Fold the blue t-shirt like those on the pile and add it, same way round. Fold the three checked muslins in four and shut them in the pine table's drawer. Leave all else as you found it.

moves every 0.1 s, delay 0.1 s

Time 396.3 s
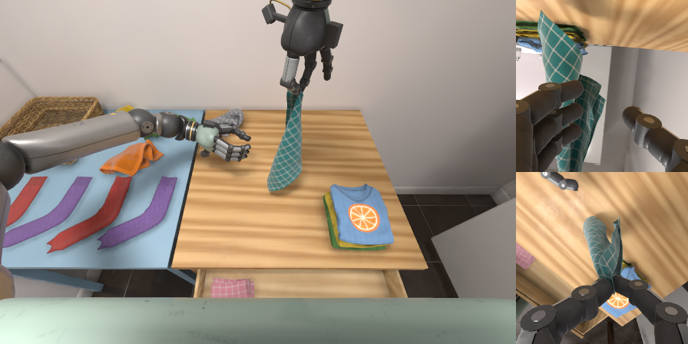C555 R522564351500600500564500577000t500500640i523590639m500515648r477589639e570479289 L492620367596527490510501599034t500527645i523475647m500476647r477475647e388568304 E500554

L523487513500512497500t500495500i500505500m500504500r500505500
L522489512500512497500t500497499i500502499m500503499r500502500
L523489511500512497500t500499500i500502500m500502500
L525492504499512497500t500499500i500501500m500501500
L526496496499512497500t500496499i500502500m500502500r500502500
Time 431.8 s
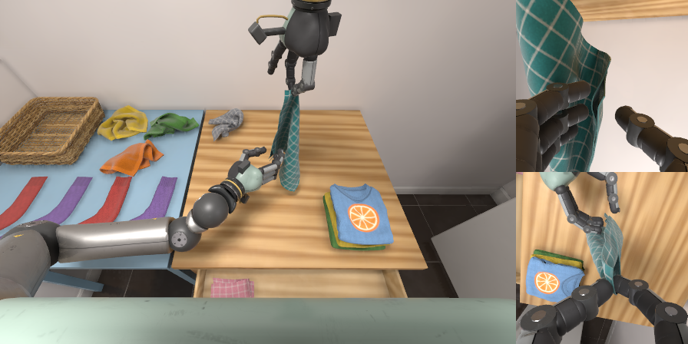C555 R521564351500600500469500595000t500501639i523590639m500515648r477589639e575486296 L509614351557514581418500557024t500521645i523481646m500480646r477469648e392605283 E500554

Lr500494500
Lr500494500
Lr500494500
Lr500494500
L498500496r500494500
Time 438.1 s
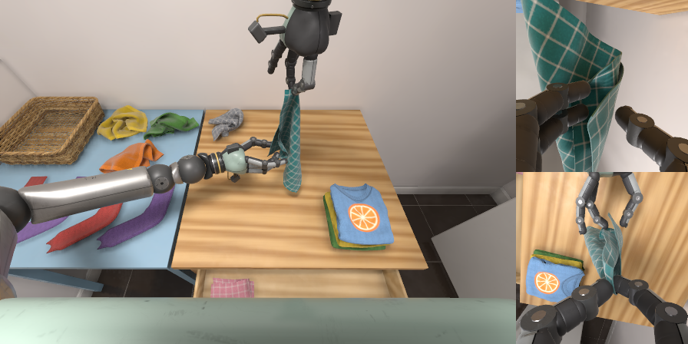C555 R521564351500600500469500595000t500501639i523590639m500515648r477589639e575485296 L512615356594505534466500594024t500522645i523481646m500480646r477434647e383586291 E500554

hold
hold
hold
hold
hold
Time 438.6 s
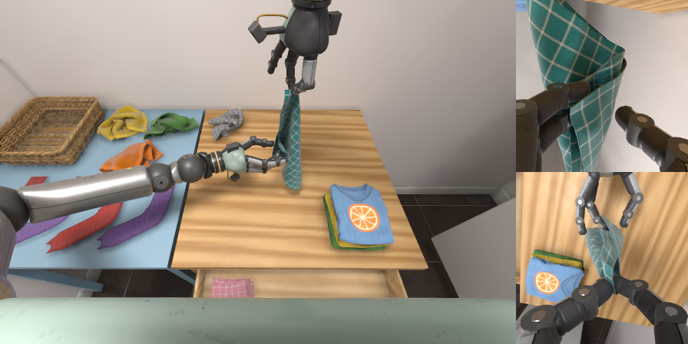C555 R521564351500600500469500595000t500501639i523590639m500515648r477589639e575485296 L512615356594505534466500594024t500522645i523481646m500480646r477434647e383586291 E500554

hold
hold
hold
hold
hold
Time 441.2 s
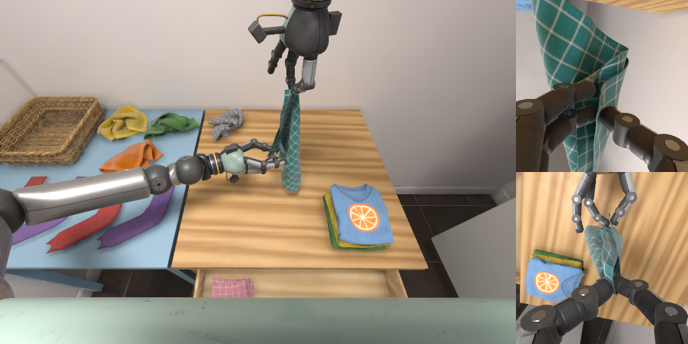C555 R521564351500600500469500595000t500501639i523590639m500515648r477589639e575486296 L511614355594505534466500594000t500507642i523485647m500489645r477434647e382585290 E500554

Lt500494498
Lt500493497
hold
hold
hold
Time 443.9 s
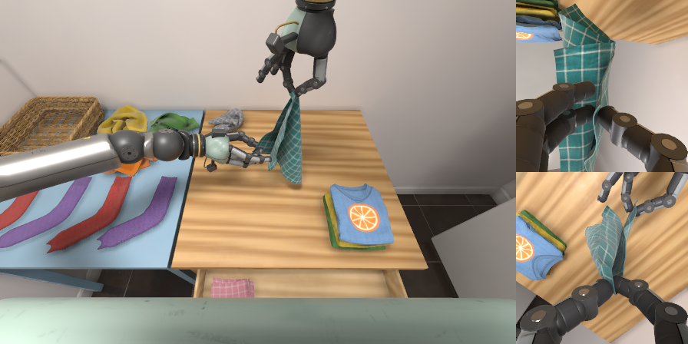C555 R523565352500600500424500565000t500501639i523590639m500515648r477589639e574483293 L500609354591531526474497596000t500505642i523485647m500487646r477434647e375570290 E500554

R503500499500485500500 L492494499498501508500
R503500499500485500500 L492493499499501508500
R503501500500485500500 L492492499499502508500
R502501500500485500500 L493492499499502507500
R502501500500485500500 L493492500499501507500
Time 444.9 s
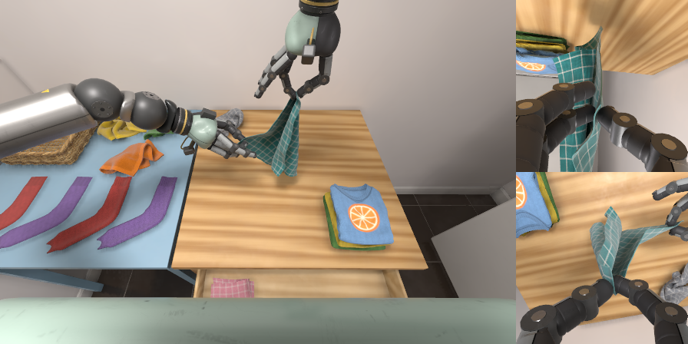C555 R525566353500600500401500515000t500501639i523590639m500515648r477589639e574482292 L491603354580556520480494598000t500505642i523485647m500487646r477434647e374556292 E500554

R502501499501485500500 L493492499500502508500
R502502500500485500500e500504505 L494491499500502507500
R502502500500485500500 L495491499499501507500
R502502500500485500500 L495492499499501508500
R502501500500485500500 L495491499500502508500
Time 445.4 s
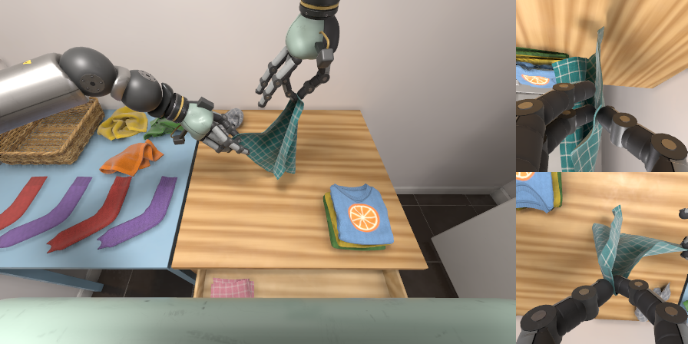C555 R525567353500600501401500483000t500501639i523590639m500515648r477589639e575483293 L486599354571568517484493598000t500505642i523485647m500487646r477434647e376549294 E500554

R502501499500485500500e501505505 L495491499500501508500e507484507
R501502499500486500500 L496492498500501507500
R501502499500491500500 L498495499500501505500
R501500499 L500498499
hold
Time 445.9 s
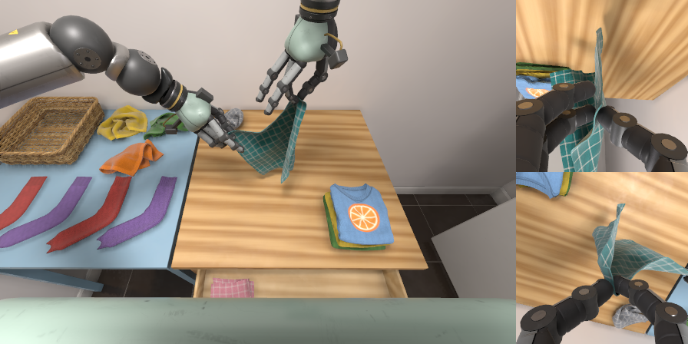C555 R526568354500600500408500461000t500501639i523590639m500515648r477589639e575484294 L484595354563576515487491599000t500505642i523485647m500487646r477434647e378542297 E500554

hold
R501500499500494500500 L498496499500500503500
R502501500500487500500 L496492499499501506500
R502502500500484500500 L497491499500501508500
R502502499500484500500 L497491499500501508500
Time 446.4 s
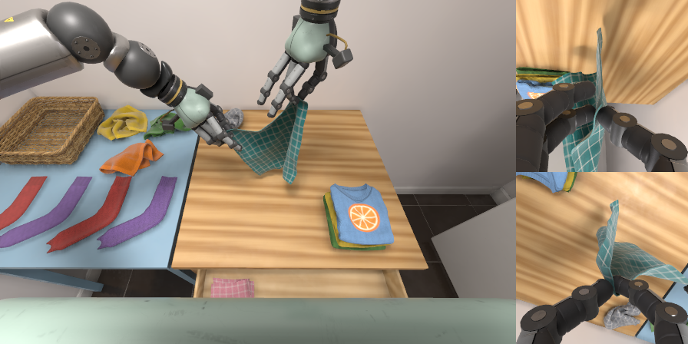C555 R526568354500600500412500453000t500501639i523590639m500515648r477589639e575483294 L483594354560579514488491599000t500505642i523485647m500487646r477434647e380540298 E500554

R501502499500485500500e502505506 L497491498500501508500
R501503499500485500500 L497490498500501508500
R501503500500485501500 L497490499500501508500
R502503500501485500500 L497491499500501507500
R501502499503485501500 L498491498500501507500
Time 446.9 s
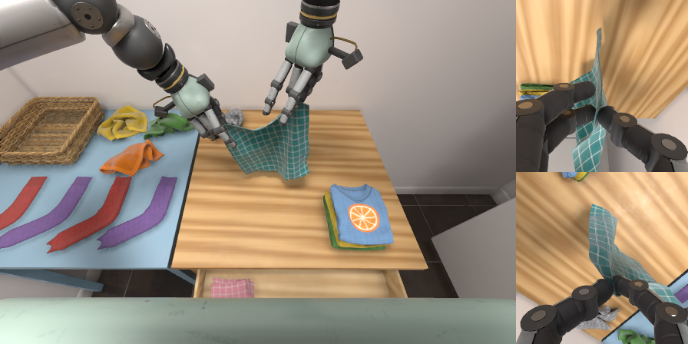C555 R526570354500600500430500429000t500501639i523590639m500515648r477589639e575484295 L480589354548587514491490599000t500505642i523485647m500487646r477434647e385533302 E500554

R500502498504485501500e508503501 L498491498500501508500
R501502498504485501500 L499491499500501508500e515482506
R502503499504485501500e510504502 L499491499501501508500e514480504
R502503499504486501500 L499491499501501507500e514481503
R501503499504486501500 L499491499500501507500e515481503
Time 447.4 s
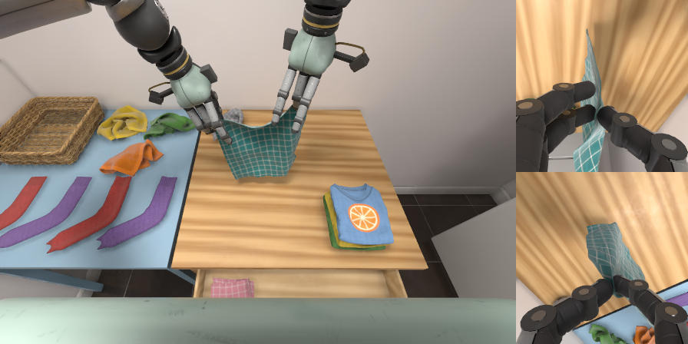C555 R526572355498600507456505411000t500501639i523590639m500515648r477589639e579485294 L478585354534593513495488599000t500505642i523485647m500487646r477434647e391524304 E500554

R501503498504485502500 L499491498500501507500e517480503
R501502498504485503500 L500490498501501508500e516480502
R501503499504486503500 L501491498501501508500e517481502
R501503499504486502500 L501491499501501507500e518481501
R501503499503485502500e512507502 L500491499501500507500e518481500
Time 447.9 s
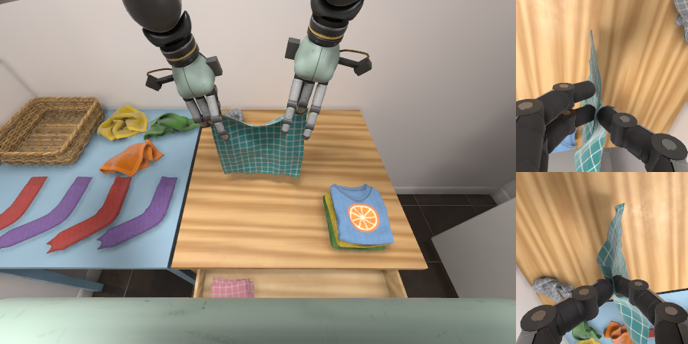C555 R526575355491599513482511402000t500501639i523590639m500515648r477589639e586486292 L478580354521597513499487599000t500505642i523485647m500487646r477434647e399513305 E500554

R501503498503486502500e515511505 L499492498500500507500e518483500
R501502499502492502500 L500495499500500505500
hold
hold
hold
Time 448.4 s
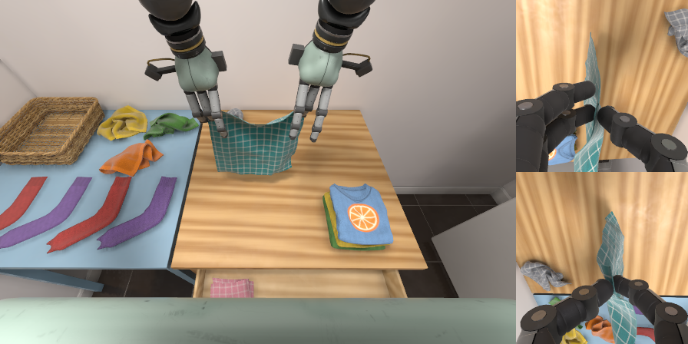C555 R526576355486598514497514401000t500501639i523590639m500515648r477589639e591489293 L477578354513598514500486599000t500505642i523485647m500487646r477434647e405506304 E500554

R499499498 L499499498
hold
hold
hold
hold
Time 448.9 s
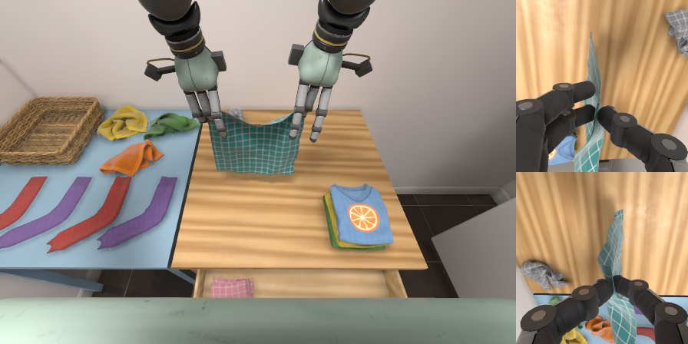C555 R526576355486598514497514401000t500501639i523590639m500515648r477589639e591489293 L477578354513598514500486599000t500505642i523485647m500487646r477434647e405506304 E500554

hold
hold
hold
R499499498 L499500499
hold
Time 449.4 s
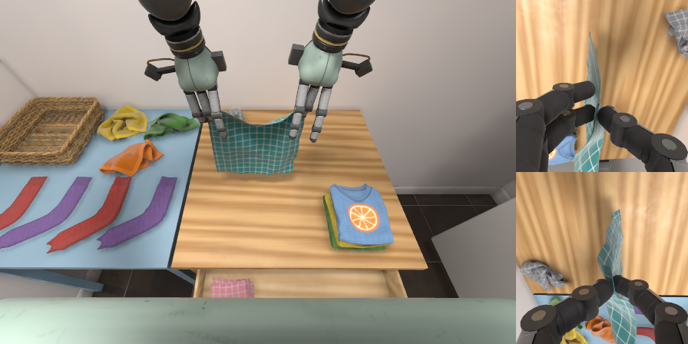C555 R526576355486598514497514401000t500501639i523590639m500515648r477589639e591489293 L477578354513598514500486599000t500505642i523485647m500487646r477434647e405506304 E500554

hold
hold
hold
hold
hold
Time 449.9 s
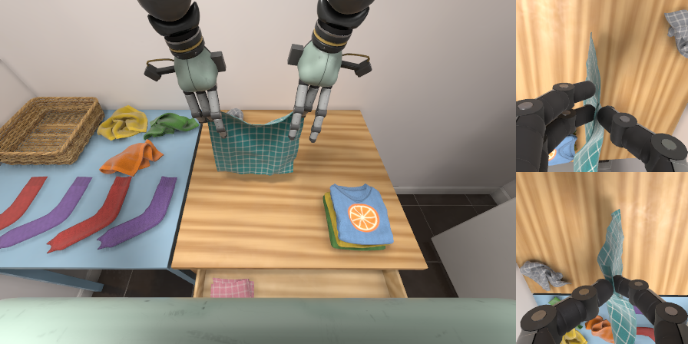C555 R526576355486598514497514401000t500501639i523590639m500515648r477589639e591489293 L477578354513598514500486599000t500505642i523485647m500487646r477434647e405506304 E500554

hold
hold
hold
hold
hold
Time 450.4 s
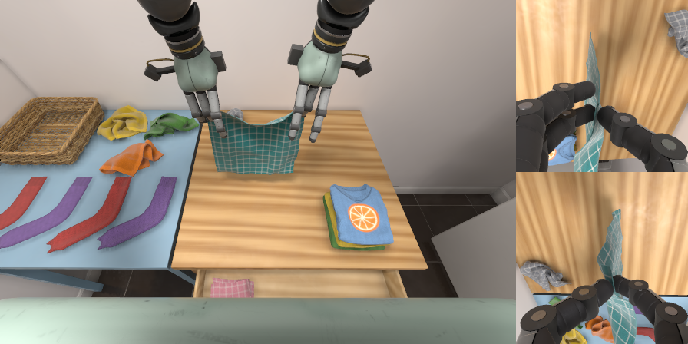C555 R526576355486598514497514401000t500501639i523590639m500515648r477589639e591489293 L477578354513598514500486599000t500505642i523485647m500487646r477434647e405506304 E500554

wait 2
Ri500496502r500495502
Ri500494503r500494503
Ri500494503r500494503
Ri500494503r500494503
Ri500494503r500494503
Ri500494503r500494503
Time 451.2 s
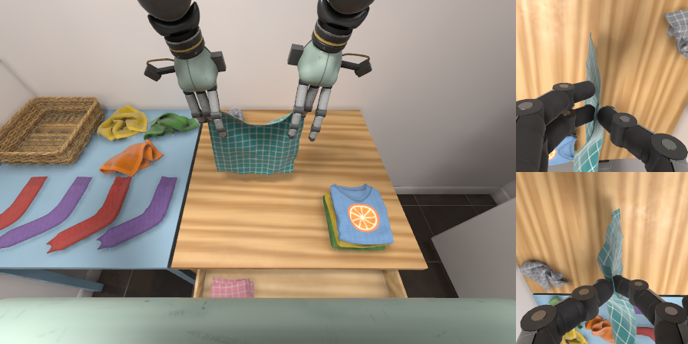C555 R526576355486598514497514401000t500501639i523583642m500515648r477582642e591489293 L477578354513598514500486599000t500505642i523485647m500487646r477434647e405506304 E500554

Ri500494503r500494503
Ri500494502r500494502
Ri500494502r500494502
Ri500494502r500494502
Ri500494502r500494502
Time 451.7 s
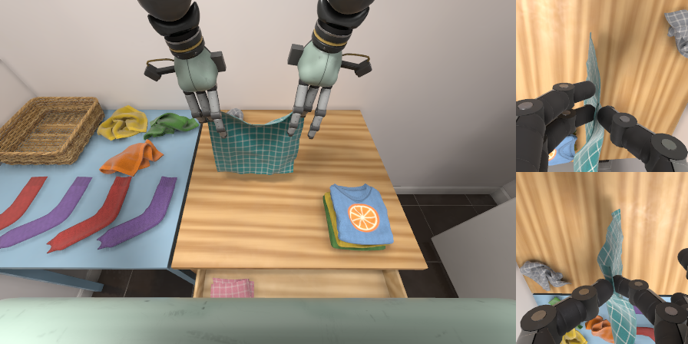C555 R526576355486598514497514401000t500501639i523574646m500515648r477573646e591489293 L477578354513598514500486599000t500505642i523485647m500487646r477434647e405506304 E500554

Ri500494502r500494502
Ri500494502r500494502 Lr500503500
Ri500494502r500494502 Lr500506501
Ri500494502r500494502 Lr500506501
Ri500494502r500494502 Lr500506501
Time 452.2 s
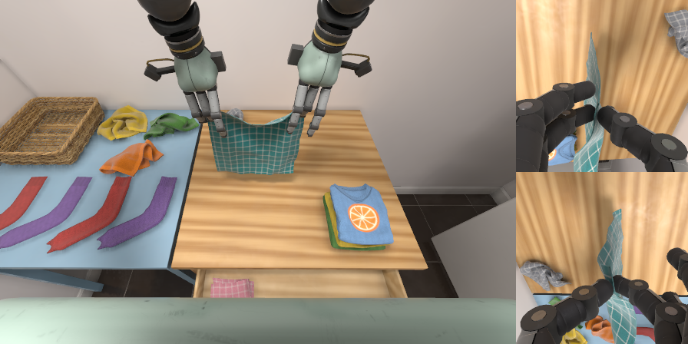C555 R526576355486598514497514401000t500501639i523566649m500515648r477565649e591489293 L477578354513598514500486599000t500505642i523485647m500487646r477437647e405506304 E500554

Ri500494501r500494501 Lr500506501
Ri500494501r500494501 Lr500506501
Ri500494501r500494501 Lr500506501
Ri500494501r500494501 Lr500506501
Ri500494501r500494501 Lr500506501
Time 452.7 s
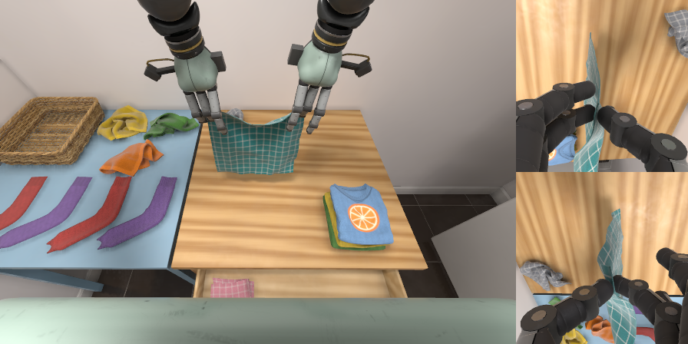C555 R526576355486598514497514401000t500501639i523557651m500515648r477557651e591489293 L477578354513598514500486599000t500505642i523485647m500487646r477445648e405506304 E500554

Ri500494501r500494501 Lr500506501
Ri500494501r500494501 Lr500506501
Ri500494501r500494501 Lr500506501
Ri500494501r500494501 Lr500506500
R500500501i500494501r500494501 L500500500r500506500
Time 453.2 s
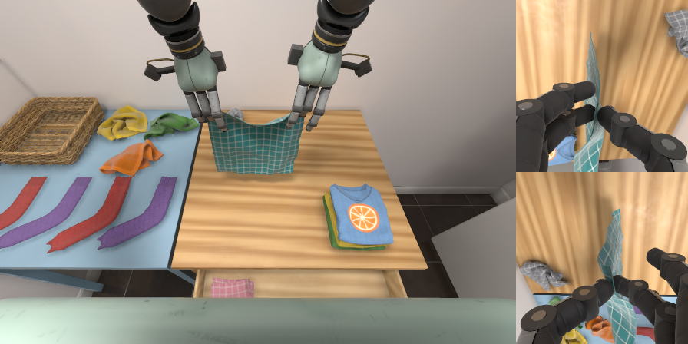C555 R526576355486598514497514401000t500501639i523550652m500515648r477549652e591489293 L477578354513598514500486599000t500505642i523485647m500487646r477453650e405506304 E500554

R501505508502500500500i500494500r500495500 L500504507502500500500r500506500e502499501
R501510515503500500500i500494500 L500509515503500499500r500506500e503501502
R501512520504500500500i500494500 L500512520504499499500r500506500
R501511521504500500500i500494500r500498500 L499512520504499500500r500506500
R501511519504500499500i500494500 L499512519504499500500r500506500
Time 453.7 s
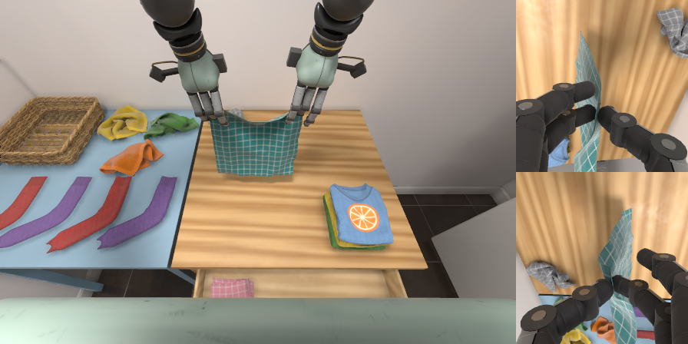C555 R526579361486597518497518402000t500501639i523540653m500515648r477541653e590491296 L477581360514597518499482598000t500505642i523485647m500487646r477462650e406507305 E500554

R501511518504500499500i500495500r500498500e496512514 L499511519505499499500r500506500
R500512518504500500500e499517516 L499512518504499499500r500505500
R501513518504501500500e498516514 L500513518504499500500r500504499
R501514519504501500500 L500514518504499500500
R501514518504500500500 L500514518504500500500
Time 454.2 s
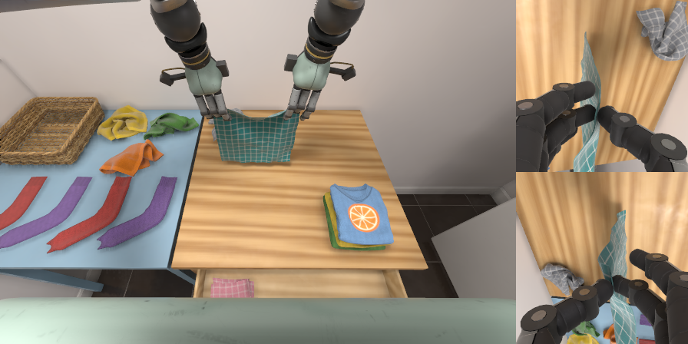C555 R527586372487596525497524403000t500501639i523534653m500515648r477540653e588497302 L476589371514596525497475597000t500505642i523485647m500487646r477470650e408511309 E500554

R500514517504500500500 L500514517503500500500r500502499
R500513515503501500500e497515512 L500514515503499500500
R500513506502501500500e503517511 L500513506503500500500
R500512496502500500500 L500512496502500500500r500502499
R501512485 L500511486
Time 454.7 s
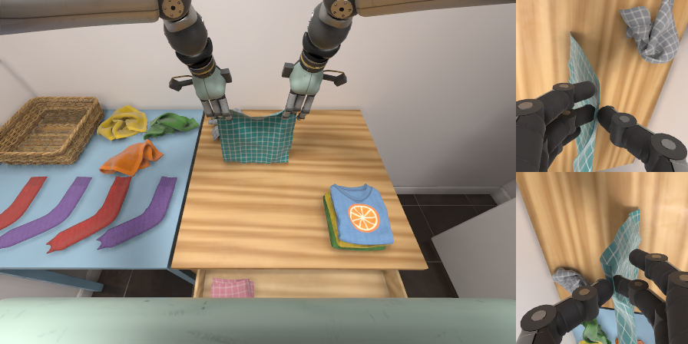C555 R527595381487595530496530405000t500501639i523534653m500515648r477540653e587504308 L477597380514594530497470595000t500505642i523485647m500487646r477473648e410516312 E500554

R501511479 L500510479
R500510477 L500510477r500502499
R500511478 L500511478
R500511478 L500512478
R500511478 L500512478
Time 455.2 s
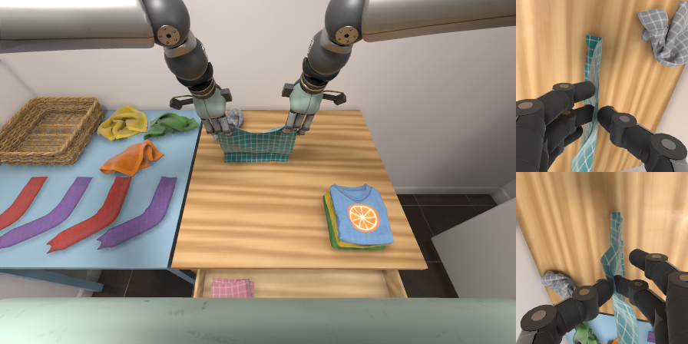C555 R527602372487594531496531405000t500501639i523534653m500515648r477540653e592507307 L476604370513594531496469595000t500505642i523485647m500487646r477475647e405519311 E500554

R500511478 L500511478e495502498
R500511477 L500511478
R500511477499500501500 L500511478
R501512478e503503500 L499512477499500500500
R500512479499500500500 L499512478498500500500
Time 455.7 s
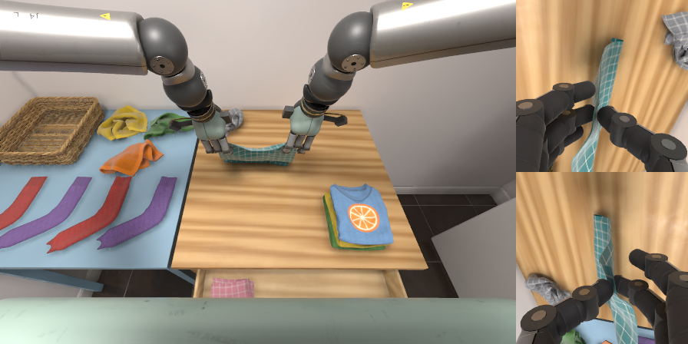C555 R527607361487594531496531405000t500501639i523534653m500515648r477540653e596509306 L476610360514594531496469595000t500505642i523485647m500487646r477475647e401521310 E500554

R500512478499499500500 L500512479
R500512478498499500500 L500512478499501500500
R501512478 L500511478499501500500
R500511478499500500500 L500511478499500500500
R500512478499500500500 L500512477498500500500
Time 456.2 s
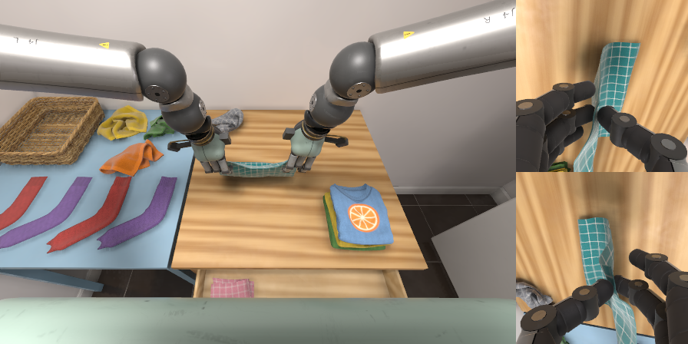C555 R527615348487595528497528404000t500501639i523534653m500515648r477540653e598510307 L476617347514595529497471596000t500505642i523485647m500487646r477476647e399524310 E500554

R500512478498500500500 L500512478498500500500e499503501
R500511478497500500500 L500511479497500500500
R500510478496500500500e498503503 L500510479497501500500
R500511478496499500500e497503503 L500511478497501500500
R500511478497499500500 L500511478496500500500
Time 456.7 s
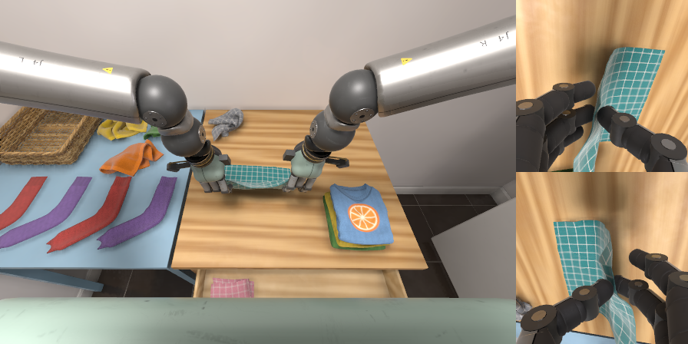C555 R527621338487596525497525403000t500501639i523534653m500515648r477540653e598513308 L476623337514596525497475597000t500505642i523485647m500487646r477476647e399526311 E500554

R500511478497499500500 L500511477496500500500
R501511478496500500500 L500510478497501500500
R501510480497500500500 L500510480497501500500
R500506487 L500506487
R500501494499500500500
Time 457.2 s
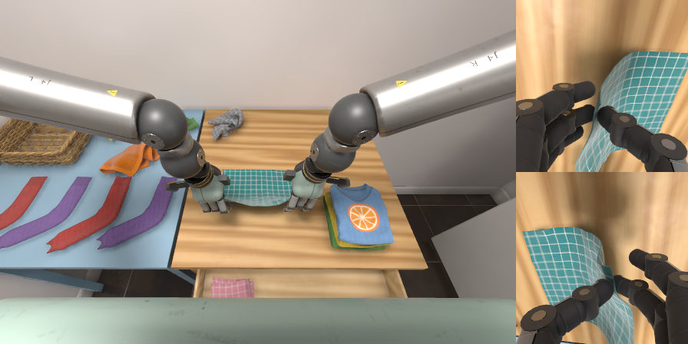C555 R527628325486597518498518402000t500501639i523534653m500515648r477540653e598516310 L476631324514597518498482598000t500505642i523485647m500487646r477476647e399530312 E500554

R500499499
hold
hold
hold
hold
R500501507498499500500 L500500507498500500500
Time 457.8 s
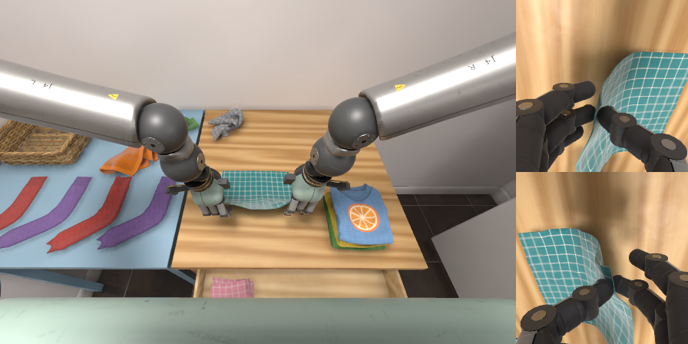C555 R527629324486598517498517401000t500501639i523534653m500515648r477540653e598516310 L476631323514597518498482598000t500505642i523485647m500487646r477476647e399530312 E500554

R499502516496499500500 L500500516496500500500
R499503520496500500500 L499501520495500500500
R499503519496500500500 L499501519495501500500
R499503518495499500500e493502504 L499501518495501500500
R499503517495499500500 L499501518495500500500
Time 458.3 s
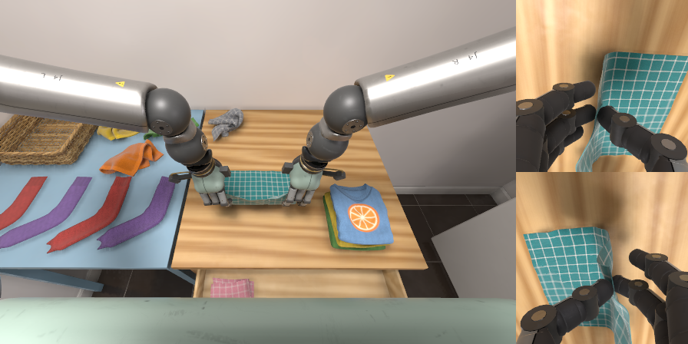C555 R527630332486598511498511401000t500501639i523534653m500515648r477540653e598519311 L476632331514598511499489599000t500505642i523485647m500487646r477476647e399532312 E500554

R499504517495499500500 L498503517495500500500e507500504
R500506517495499500500 L499505517494501500500
R500507518495499500500e493515509 L499506518494501500500
R500508517494499500500e493521510 L499507517494501500500
R499508517494499500500e489518510 L499507517494501500500
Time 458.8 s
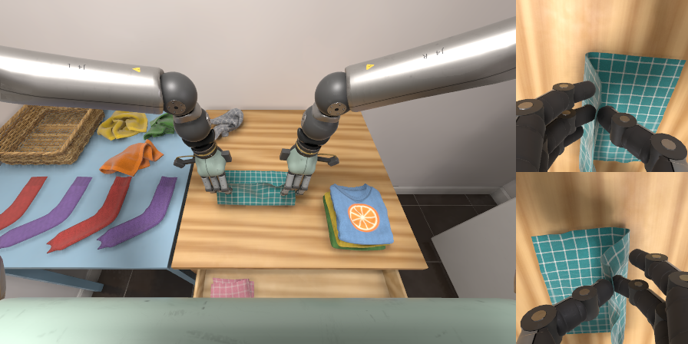C555 R526634342486599500500500400000t500501639i523534653m500515648r477540653e594522314 L475634341514599499500501600000t500505642i523485647m500487646r477476647e403533314 E500554

R499507516494500500500 L499507517495501500500
R499507516495500500500 L499507516495501500500
R499509515495499500500 L499508515495500500500
R499511515495499500500 L499510515495500500500
R500512514495499500500 L499511514495501500500
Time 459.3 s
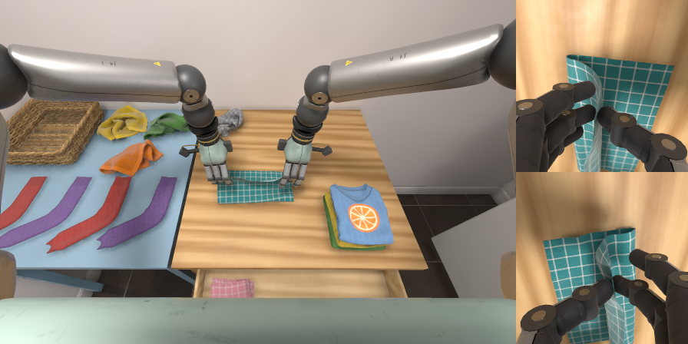C555 R526638351486598488502489401000t500501639i523534653m500515648r477540653e587529319 L474639350514598488502512599000t500505642i523485647m500487646r477476647e410536318 E500554

R500512514495499500500 L499512514495501500500
R500512514495499500500 L499512513495501500500
R499513513495500500500e479521508 L499511513495501500500
R499513513495500499500e476523508 L500512513495500501500
R500514512496499499500 L500513513496500501500
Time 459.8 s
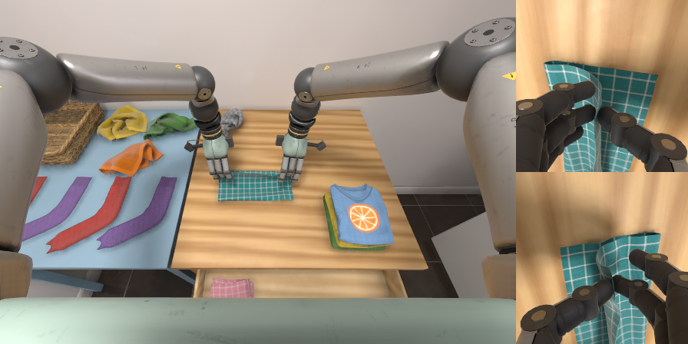C555 R525645359486597478503478402000t500501639i523534653m500515648r477540653e577537323 L474645358514596478504522597000t500505642i523485647m500487646r477476647e420541322 E500554

R500514511496499500500 L500514511496501500500
R500515510496500500500e473526504 L499514510496501500500
R500514509497500500500e473525503 L499513509496500500500
R500508505e481516502 L500507506
R500501501e490507501 L500502501
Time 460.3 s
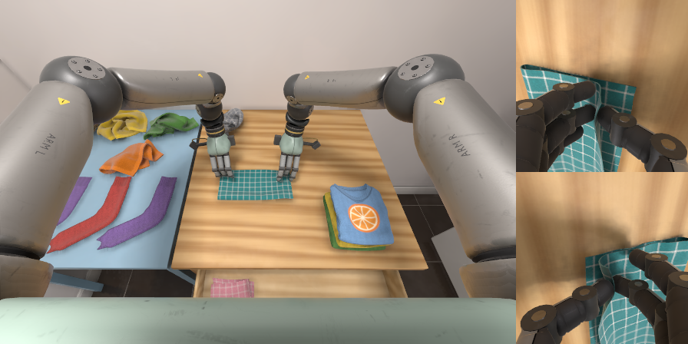C555 R525654366487594470504470405000t500501639i523534653m500515648r477540653e564549325 L473654365513594469504531595000t500505642i523485647m500487646r477476647e435549325 E500554

Re495504501
hold
hold
hold
R500499499499499500500 L499499502
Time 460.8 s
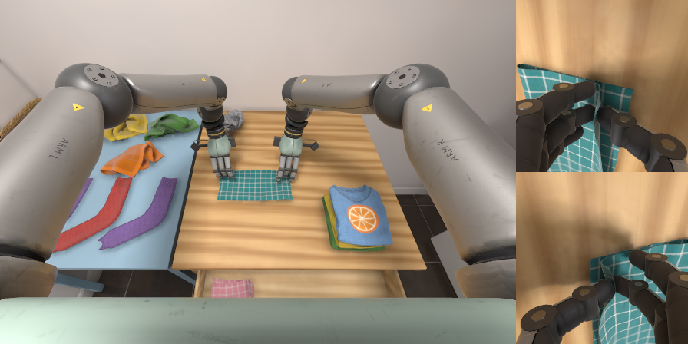C555 R525656367487594470504470405000t500501639i523534653m500515648r477540653e563551325 L473656366513594469504531595000t500505642i523485647m500487646r477476647e437551326 E500554

R500499500 L499499505501501500500
R500499500499500500500 L499499504
hold
hold
R500499498
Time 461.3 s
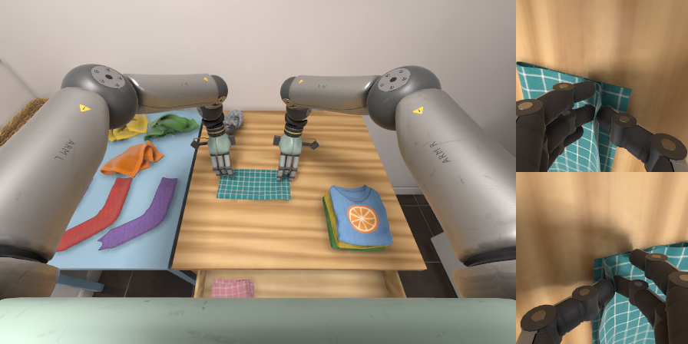C555 R525656367487594468505469405000t500501639i523534653m500515648r477540653e560552325 L473656368513594469505530595000t500505642i523485647m500487646r477476647e439551325 E500554

hold
hold
L499499498
L499499497
hold
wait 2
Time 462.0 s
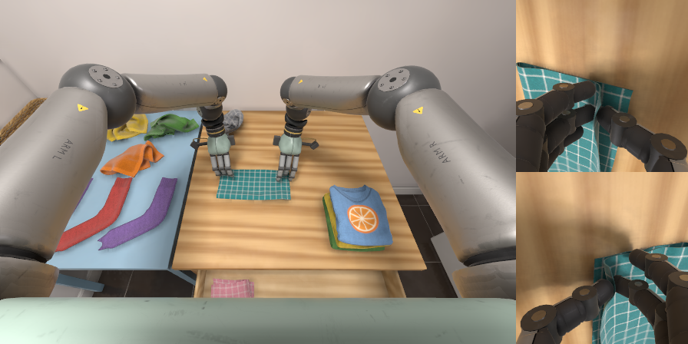C555 R525656367487594468505469405000t500501639i523534653m500515648r477540653e560552325 L473656368513594469505530595000t500505642i523485647m500487646r477476647e438551325 E500554

Rt500470506i500489494m500509498r500484494 Lt500516503i500498499m500496501r500508500
Rt500462505i500491494m500513497r500489495 Lt500523503i500495499m500491501r500504500
Rt500464504m500513498r500491495 Lt500526502i500492500m500487501r500499500
Rt500487501m500506500r500497497 Lt500514501i500492501r500495500
Rt500494502m500501501 Lt500505500i500494500
Lt500502500m500498500
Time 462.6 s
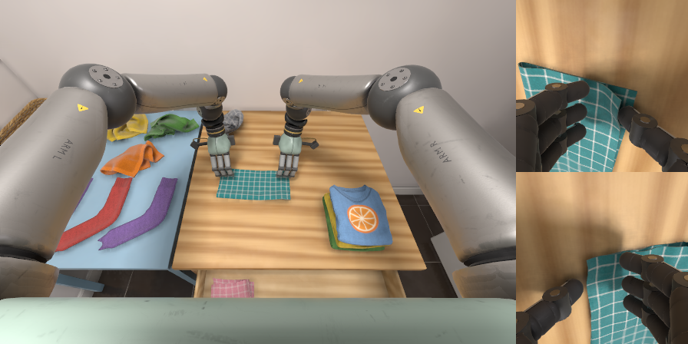C555 R525655367487594469505469405036t500472644i523525647m500527646r477527647e560552326 L473656368513594470505530595031t500526645i523478647m500477647r477477647e438551326 E500554

Rr500499500
Rm500499500
Rt500496502
Lt500503501
hold
hold
Rt500495502
Lt500503501
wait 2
R501496498 L500492500
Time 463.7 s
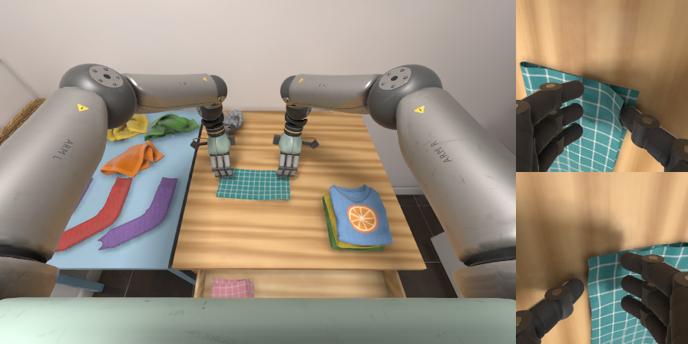C555 R525655368487594469505469405034t500474645i523525647m500526647r477525646e560552326 L473656368513594470505530595034t500526645i523475646m500475647r477475647e438551326 E500554

R501489499 L500484502t500503501
R502483499500502500500t500498500 L499480502501501500500t500501500
R503481497502503500500t500502499 L498480500502502500500t500499500
R504481494503505500500t500503498 L496481499503504500500
R505481493505507500500t500503499 L496481499504505499500
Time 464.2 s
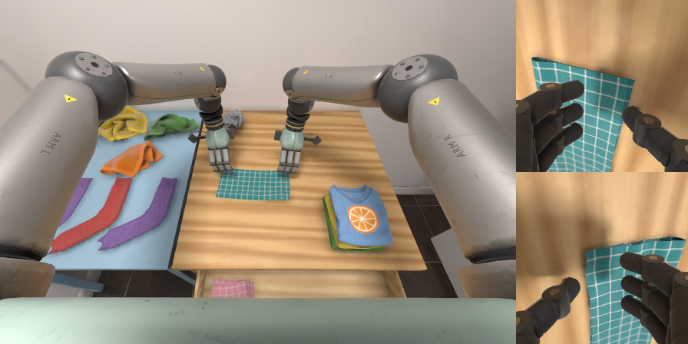C555 R526649367487594470502470405037t500470646i523525647m500526647r477525646e564547325 L472648369513595471506529596036t500528645i523475646m500475647r477475647e436546325 E500554

R506482493505508500500 L496481500505506499500
R505481494505507500500 L495482500505506500500
R504481494505507500500 L495481500505505500500
R504482494505507500500 L495483500505505499500t500499500
R503489496503504500500 L497489499
